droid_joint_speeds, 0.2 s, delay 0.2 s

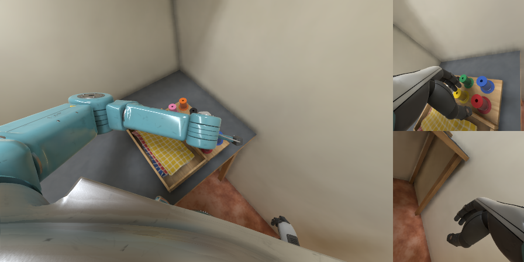R joints 33 55 -121 110 -42 -72 128, 201 -268 662, 10 0 -100, 100 0 10, 34, tips 15 22 125, 21 71 125, 4 71 126. L joints 61 23 -84 121 20 -110 103, 408 71 887, 0 0 -100, -95 -31 0, 53, tips 15 -13 125, 21 -81 125, 4 -81 125. Torso joints 324. Base. Camera 128 19 1365, 51 15 -85, 27 -96 0

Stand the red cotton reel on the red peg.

[-0.01, -0.02, 0.00, -0.03, 0.00, 0.01, 0.01, 0.64, 0.000, 0.000, 0.000, 0.000, 0.000, 0.000, 0.000, 0.000, 0.000, 0.10, 0.43, 0.05, 0.14, 0.16, 0.20, -0.09, 0.35, 0.000, 0.011, 0.000, 0.000, -0.010, 0.000, 0.000, -0.010, 0.000, 0.007, 0.000, 0.000, 0.00]
